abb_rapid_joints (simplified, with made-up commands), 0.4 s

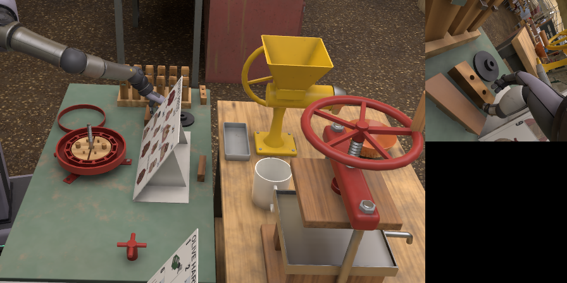R joints 76 35 71 67 -134 -49 75, 623 -211 49, -4 -10 -99, 96 -29 0, 34, tips 12 16 104, 19 63 105, 5 63 105, -8 34 55. Torso joints 827. Base. Camera 300 -1901 1225, 25 76 -60, 96 -27 6
MoveAbsJ [75.8,34.6,70.8,66.7,-134.5,-48.7,75.5], v10, fine, tool0;
g_MoveTo 34.0;
Set_thumb [12.4,16.1,104.3];
Set_index [19.5,62.6,105.0];
Set_middle [5.5,62.8,105.1];
Set_ring [-8.3,33.7,55.1];
Set_torso [827.4];
Set_base [0.0,0.0,0.0];

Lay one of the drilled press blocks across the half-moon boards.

MoveAbsJ [73.6,33.7,71.7,64.5,-135.8,-47.5,75.5], v40, fine, tool0;
g_MoveTo 34.1;
Set_thumb [12.5,16.1,104.3];
Set_index [19.5,62.7,105.0];
Set_ring [-8.3,33.7,54.5];
Set_base [0.0,-0.1,0.0];
